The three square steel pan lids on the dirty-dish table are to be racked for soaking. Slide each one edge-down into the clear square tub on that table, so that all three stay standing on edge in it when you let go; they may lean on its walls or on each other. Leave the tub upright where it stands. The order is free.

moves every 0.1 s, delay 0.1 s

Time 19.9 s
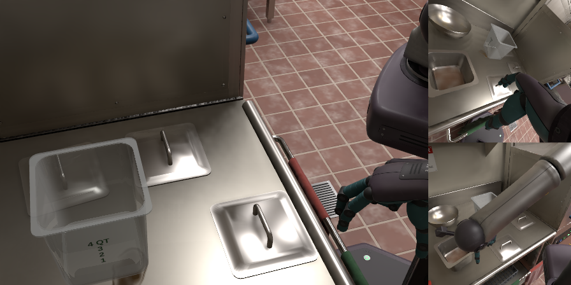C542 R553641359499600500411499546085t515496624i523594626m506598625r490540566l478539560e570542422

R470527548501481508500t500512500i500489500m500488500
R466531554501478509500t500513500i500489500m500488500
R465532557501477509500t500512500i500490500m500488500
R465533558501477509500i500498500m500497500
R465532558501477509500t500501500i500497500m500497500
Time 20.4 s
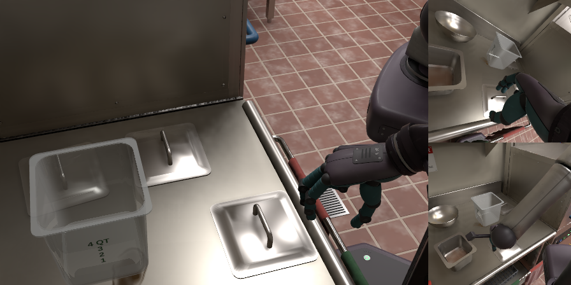C542 R540651377488599500403489522049t515514624i524578626m506579625r490540566l478539560e571538431

R466533558501477509500t500501500i500497500m500498500
R467534558502477509500t501515498i499490499m500490498r500501498l500500498
R471537551502479508500t500505499i500497499m500497499r500501500l501500500
R475539542501481507500t500498500i500502500m501501500r500500501
R482540527500485505500l500500501
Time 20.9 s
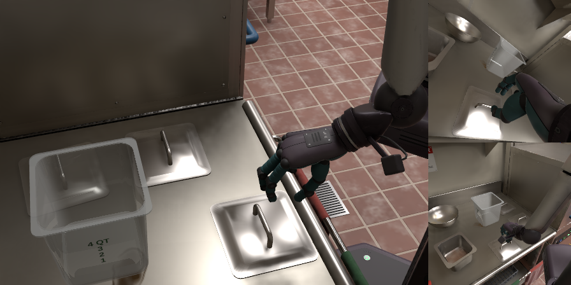C542 R527663396478597498403478495032t516524623i523571625m506573624r490541565l479539559e567538437

R489538514500489504500
R495528505499493503500i500501500
hold
hold
hold
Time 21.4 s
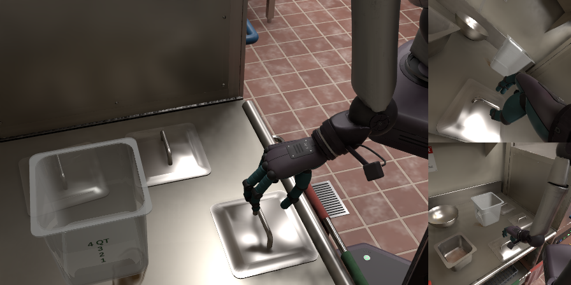C542 R522676403473596494406473481044t515517624i524576625m507577625r490540566l478539560e551549435

R501500501
hold
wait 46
R499506500t500505500i500495500m500496500
R498513500
R496521499501500500500i500495500m500496500
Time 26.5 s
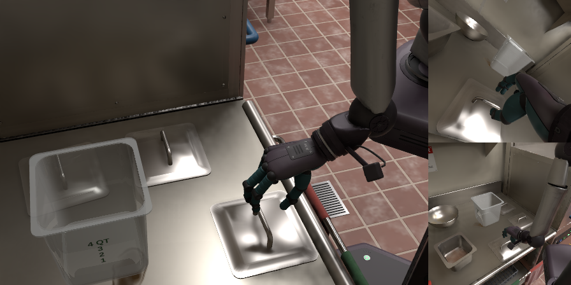C542 R522677403473596494406472481042t515518624i524575625m507576625r490540566l478539560e550550434

R495525499t500504500i500495500m500496500
R495526499i500495500m500496500
R496523500t500503500i500495500m500496500
R498516500t500503500i500495500m500496500
R499509500t500504500i500495500m500496500
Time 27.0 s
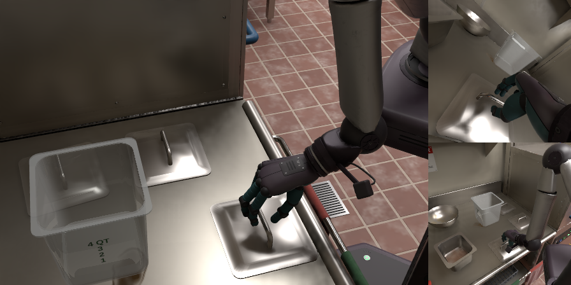C542 R520686402473596495406473480027t515525624i524565625m507568625r490540566l478539560e542559430

Ri500495500m500496500
Rt499504500i500495500m500496500
Rt499504500i500495500m500496500
Rt500504500i500494500m500495500
Rt500504500i500494500m500495500
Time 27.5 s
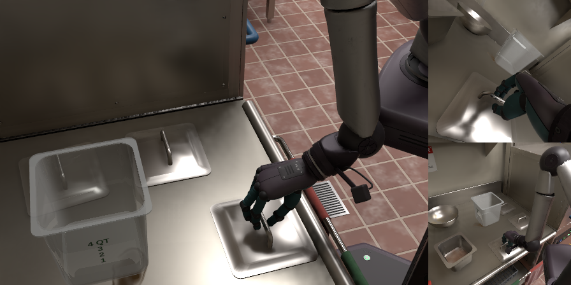C542 R519688402473596495406473480014t515530624i524558626m507562625r490540566l478539560e540562429

Rt500504500i500494500m500495500
Rt500504500i500497499m500495500
Rt500504500i500499499m500495500
Rt500504500m500495500
Rt500505500m500496500
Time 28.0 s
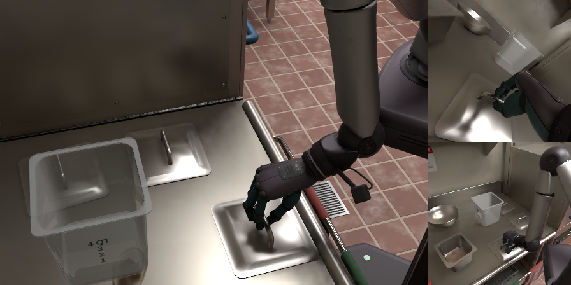C542 R519688402473596495406473480002t515536624i524553625m507554625r490540566l478539560e540562429

R502497500t500503499i499498499m499499499r500500499
R501493500t501508497i498495498m499497497r500500497l501500498
R501483500t501513495i498492497m499494496
R501472501r500500497l501500497
R500459501r500500497
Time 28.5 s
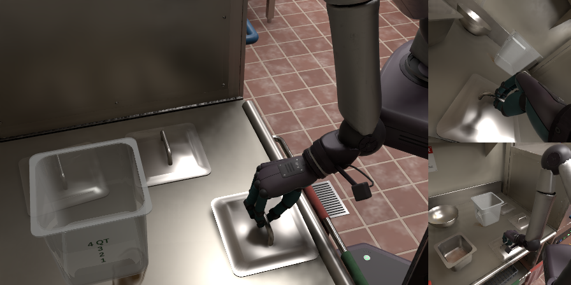C542 R519686402473596495406473481000t515539623i523551625m506551624r490540564l479539558e541560430

R498448500r500500497l501500498
R495439500m500497499r500500497l500500498
R492434499i498494498r500500497l500500498
R490431499
R489431498m499496498r500501497l500501498
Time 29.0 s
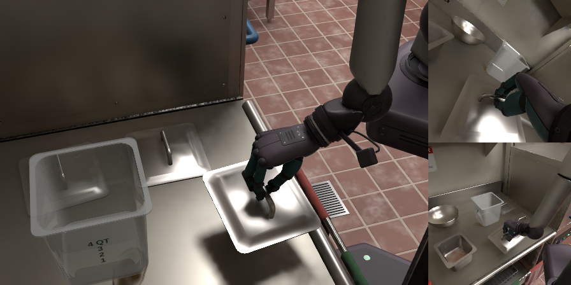C542 R517665402473596495406473481000t514540623i523551625m506551624r490540559l479539554e559542439

R486432498500499500500
R484435497500497500500
R476446496499492500500i499493497r499501499l500501498
R469459495499487500500
R459473494499481500500
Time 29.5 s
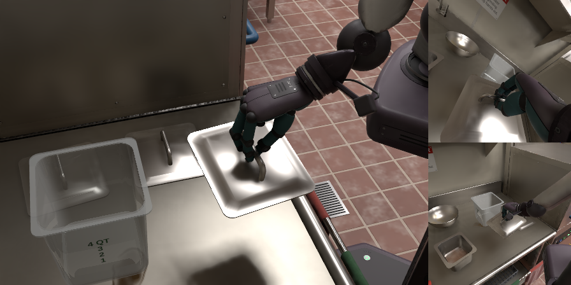C542 R510641401473596494407473477000t514540623i524550625m505550624r490541557l478541552e586530451

R454483494500477500500i498494498r500502499l500501500
R451490495500475500500
R451495496501475500500
R450497496500475500500
R448497495499474500500
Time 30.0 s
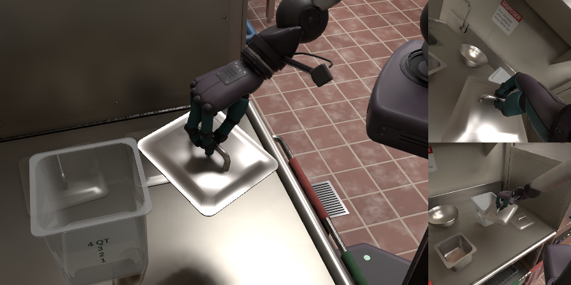C542 R493636397477596487418474449000t514540623i524550625m505550624r490543556l478542551e578531458

R447497495498474501500
R446497495498473501500
R447500495498474501500
R449505495498474501500
R455512496499477501500
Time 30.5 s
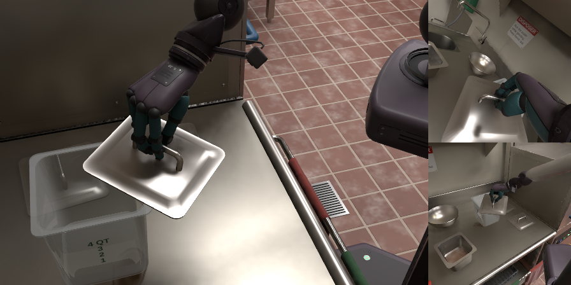C542 R473636395484596479440474424000t514540623i524550625m505550624r490543556l478542551e553548481

R464518497499480501500t503511496i498493497m500498499
R476520499499486501500
R487518499499491500500
R495512500
hold
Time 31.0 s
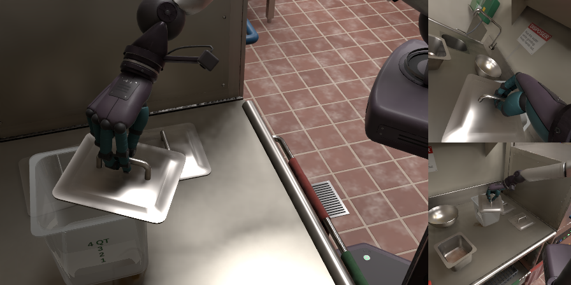C542 R461643393488596475459473413000t514541623i524549625m505550624r490543556l478542551e536570489

R501502500
hold
Rt502509497m500497499
hold
Ri498493497m500496498
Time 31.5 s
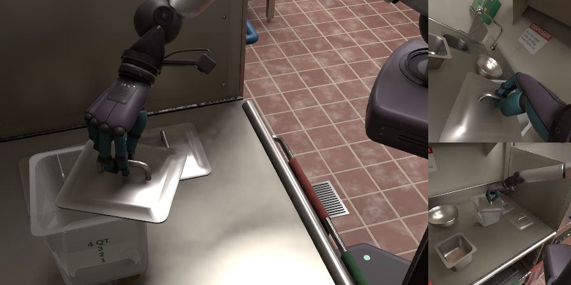C542 R460644393489596475460473413000t515541623i524549625m506550624r490543556l478542551e535572490

hold
R503498501
Rm500496498
hold
hold
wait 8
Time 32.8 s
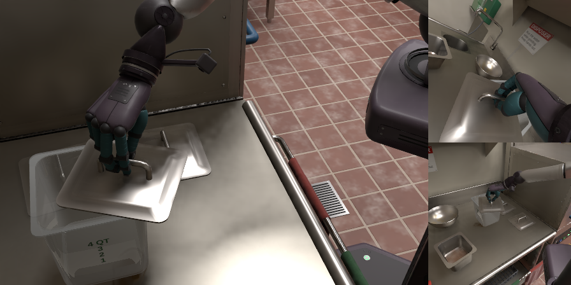C542 R461644393489596475459473413000t515541623i524549624m506550624r490543556l478542551e535572490

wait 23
Ri497493497
hold
Ri499496498
hold
hold
hold
hold
hold
hold
hold
hold
hold
Rt501506498i499497499m500498499
Rt500501500i500499500m500499500
Rt500498500i500501500m500502500
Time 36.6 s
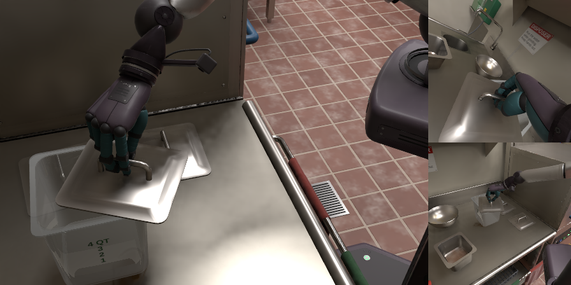C542 R461644393489596475459473413000t515541623i524549624m506550624r490543556l478542551e535572490

Rt500496500i500504500m500504500
Rt500493500i501509500m500509500r500499501l500500501
Rt500481501i501519501m500521501r500498504l501498503
Rt500486501i500516501m500517501r500499503l501497504
Ri499511500r500499506l500499504
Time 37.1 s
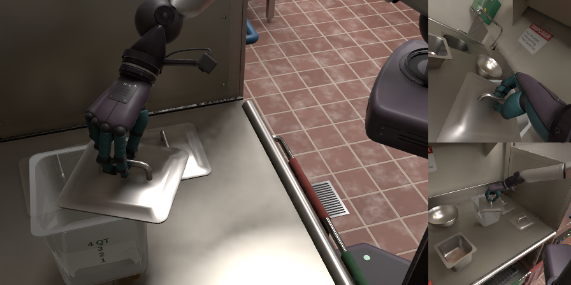C542 R461644393489596475459473413014t515531624i525560625m506561625r490542557l478541552e535572490

Ri499505500l500500503
Rl500500503
Rr500500502
Rr500500502l500500502
hold
Rr500500501l501500501
R502497501r500499501
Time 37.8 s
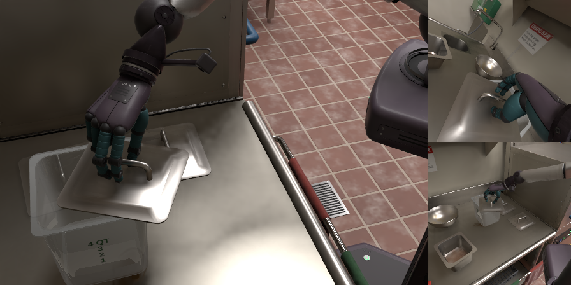C542 R461644393489596475459473413034t515523624i524571625m506572625r490541565l478540559e535572490

R502493501
R503487502500500501500
R504479503501499501500
R508473504504497502500
R513472503509494505500
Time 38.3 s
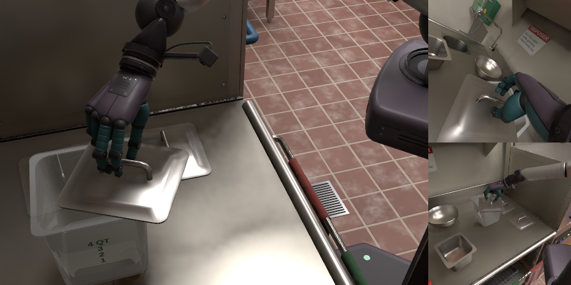C542 R461640394488596475460473412034t515523624i524571625m506572625r490540566l479540559e536570490

R520476501515490508500
R526482498521486512500
R530487497526483514500
R531490496529481515500
R530492497530480515500
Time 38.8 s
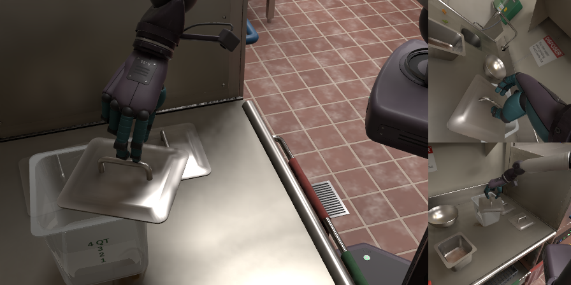C542 R469633394478597496477490403034t515523624i524571625m506572625r490540566l479540559e543558484

R528494497530480515500
R526495497530480516500
R525497496529480516500
R526499495529480516500
R526503494530480516500
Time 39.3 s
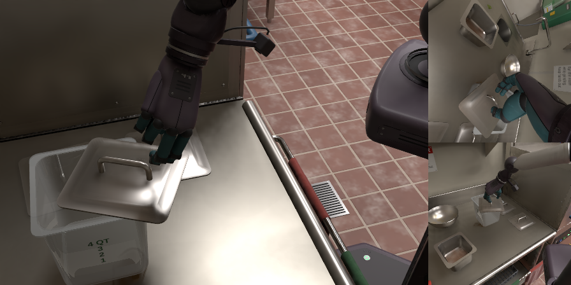C542 R478631394456587524501527404034t515523624i524571625m506572625r490540566l479540559e552546470

R526507493530480516500e515487464
R526509492530480516500
R525511492530480516500
R525511492529480516500
R525512492529480515500
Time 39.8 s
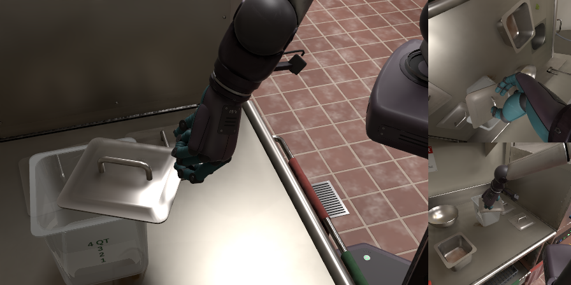C542 R485633392434565538515561422034t515523624i524571625m506572625r490540566l479540559e558540456

R525512493529480515500
R523514494529480516500
R519519495530480516500
R514525497530480516500
R508531500529480516500
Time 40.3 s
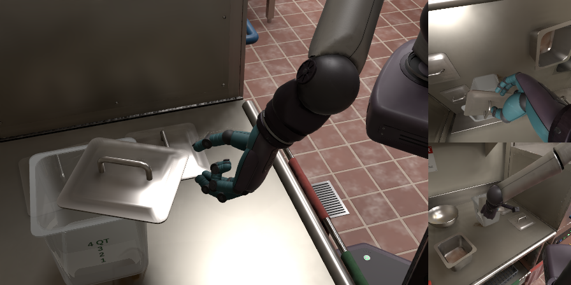C542 R493637389414534537516589456034t515523624i524571625m506572625r490540566l479540559e561540443

R502534502528481516500
R496532503525482514500
R493526503521485512500
R494517502514490507500
hold
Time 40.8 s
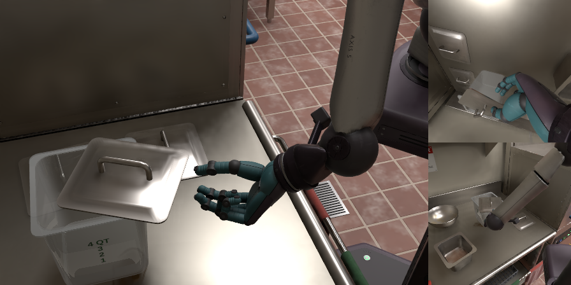C542 R492649389402503520502600496034t515523624i524571625m506572625r490540566l479540559e555548428

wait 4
R501499501
hold
R500499502
hold
hold
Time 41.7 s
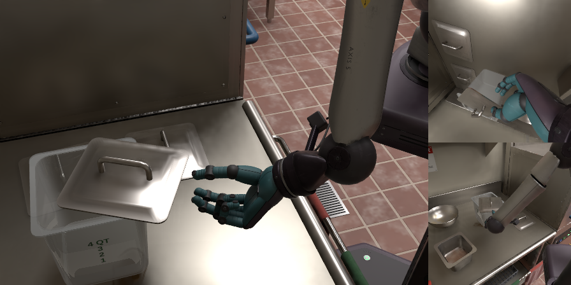C542 R492650389401501517501600500034t515523624i524571625m506572625r490540566l479540559e554550426

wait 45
R496500502t500505500i500495500m500495500
R490500502500501501500
R482500503i500495500m500495500
R478500503500502501500t500504500i500495500m500495500
R478500503t500504500i500495500m500495500
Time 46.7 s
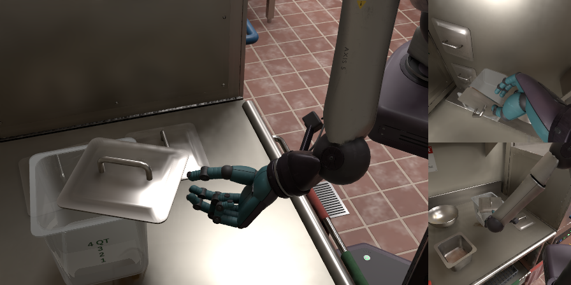C542 R489651389402500518500600500024t515527624i524567625m506567625r490540566l479540559e553551426

R480499503t500504500i500495500m500495500
R486499502t500504500i500495500m500495500
R492499502t500504500i500495500m500495500
Rt500504500i500494500m500495500e495503502
Rt500504500i500494500m500495500
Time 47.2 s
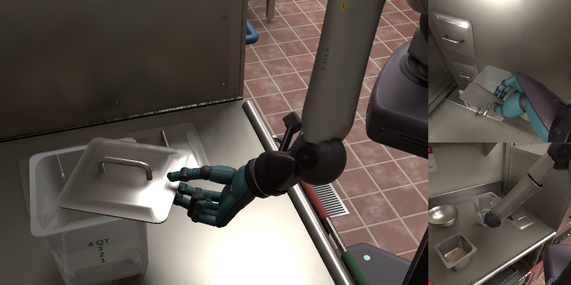C542 R482651390402500519500600500011t515533624i524559626m506559625r490540566l479540559e551553427

Rt500504500i500494500m500495500
Rt500504500i500499500m500495500
R501496500t500504499i499497499m500498499
R501492500t501512496i498494497m500496497r500501498l500500498
R501481500t502519493i497490496m499492495r500500497
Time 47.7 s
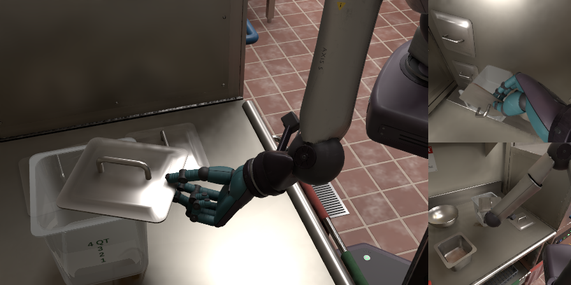C542 R481651390402500519500600500003t515536625i524554626m506554626r490540566l479540559e550553427

R501469501499501499500t502519492i498490496m499491495r500500497l501500497
R500456501499501498500t503520492i498489496m499490495r500500497
R499447501499501496500r500500497l501500498
R501446500498503493500r500500497l500500498
R503448499497506490500i497491496r500500497l500500498
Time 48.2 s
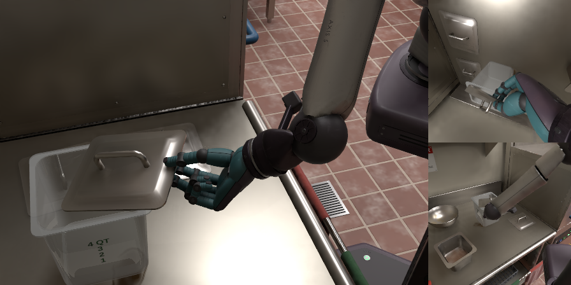C542 R481639390402502520502600499001t515537624i524552625m506554625r490540561l479540556e555546432

R506454498495510486500
R508459497495512483500r500501497l500501498
R510464496494514481500
R511467496493515480500
R510470496492516481500r499501499l500501499
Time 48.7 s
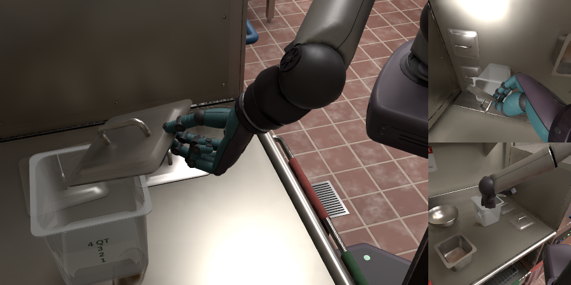C542 R482624390406518529517598494001t515537624i523553625m506553625r491541558l479540553e561541440

R509473496491517482500
R507476497491519484500
R506478497491519485500r500502499l500500499
R505480497491520486500
R504481498491520486500
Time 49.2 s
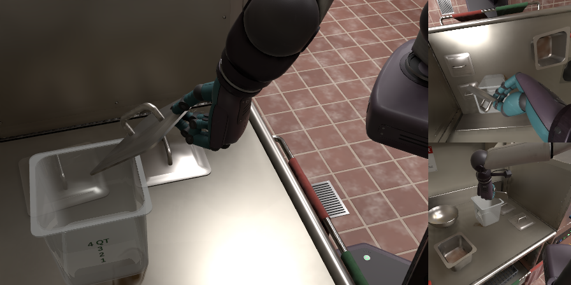C542 R486614389424546546538589475001t515537624i523553625m506553625r490542556l478542551e558542441

R500482499490520487500
R496484500489520488500
R493485501488520489500
R491487502488520489500
R489488502487520490500
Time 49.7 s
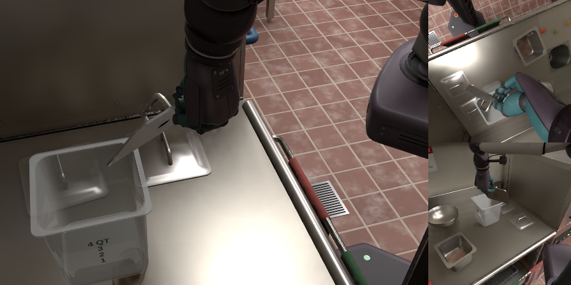C542 R486608388447565555543576452001t515537624i523553625m506553625r490543556l478542551e553546440

R488489503487520490500
R486490504486520491500
R485492505485520492500
R484494505485520493500
R482496506485520494500
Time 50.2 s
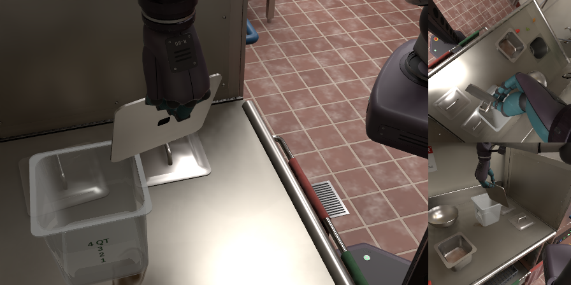C542 R482605389472580553537560429001t515537624i523553625m506553625r490543556l478542551e546551442

R482496506484520495500m500492497
R480497506484520495500e486512516
R479496507483520496500e487511518
R477497507483520497500
R476498508483520498500
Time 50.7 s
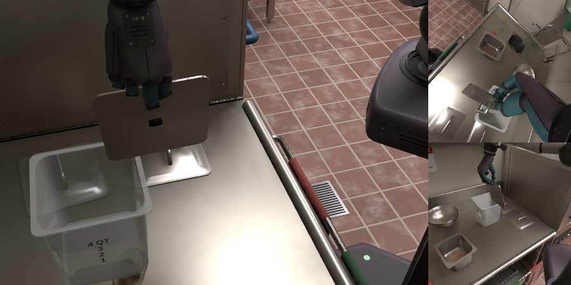C542 R475604391491591539519540410001t515537624i524553625m507554626r490543556l478542551e541554448

R476497508483520499500
R475497509483520500500
R475498509483520500500i498491497m498491495
R473498509483520501500
R472499510483520502500
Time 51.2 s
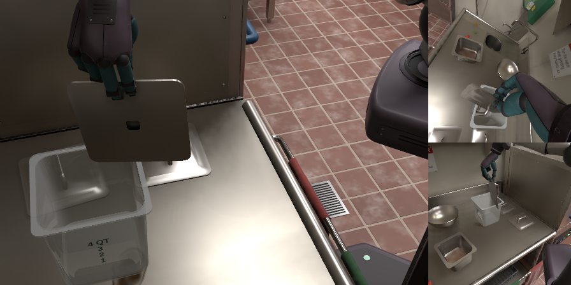C542 R465604393500598519494519402001t515537624i524553626m507554626r490543556l478542551e539556456

R473499510483520504500
R474498510483520505500
R478498509484520506500
R480498508484520506500
R484499507486518506500
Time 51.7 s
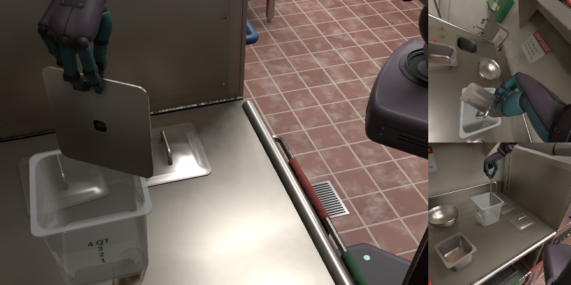C542 R455604395498600497468496405001t515538624i524553626m505553625r490543556l478542551e540556465

R488498506487516505500
R493499504491511504500
hold
hold
R501498500
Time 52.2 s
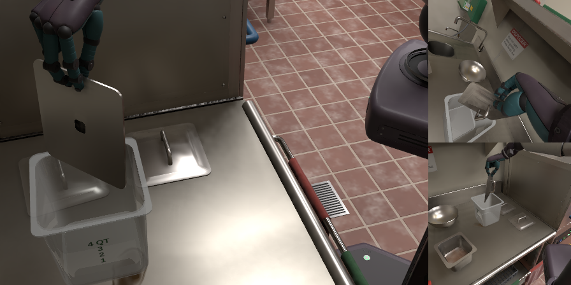C542 R449604397490598483451480415001t515538624i524553626m505553625r490543556l478542551e543553471

hold
hold
hold
hold
Rt501520492i498489496
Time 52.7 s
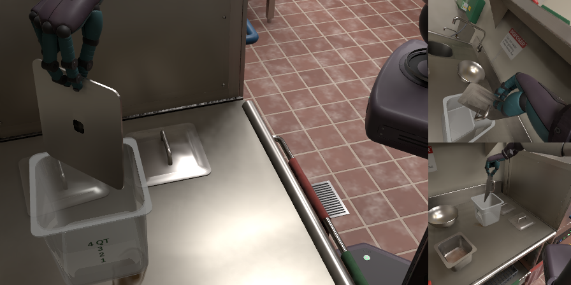C542 R449604397490598482451480415001t515538624i524553626m505553625r490543556l478542551e544553471

R503499500
hold
hold
R502498500
hold
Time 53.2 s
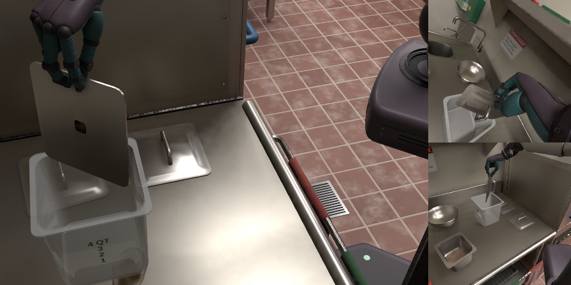C542 R449604396490598482451480415000t514538624i525552626m505554626r490543556l478542551e544553471

hold
hold
hold
hold
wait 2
Rt503520492
